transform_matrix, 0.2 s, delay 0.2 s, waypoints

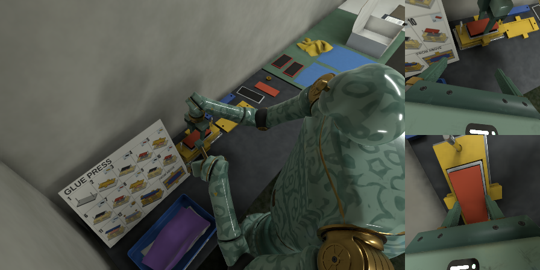R 490 -290 72, 1 0 -100, -86 52 0, 55. L 414 -87 181, 28 -55 -78, -89 -46 1, 110. Base. Camera 315 383 992, 13 -59 -80, -98 -21 0
right matrix: -0.517 -0.856 0.006 0.490 -0.856 0.517 0.003 -0.290 -0.006 -0.004 -1.000 0.072; gripper: 0.055
left matrix: 0.369 -0.886 0.279 0.414 -0.692 -0.463 -0.555 -0.087 0.621 0.012 -0.784 0.181; gripper: 0.110
base: 0.000 0.000 0.000

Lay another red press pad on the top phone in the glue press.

right matrix: -0.517 -0.856 0.010 0.490 -0.856 0.517 0.001 -0.289 -0.006 -0.008 -1.000 0.064; gripper: 0.041
left matrix: 0.368 -0.886 0.283 0.414 -0.694 -0.464 -0.551 -0.087 0.619 0.007 -0.785 0.182
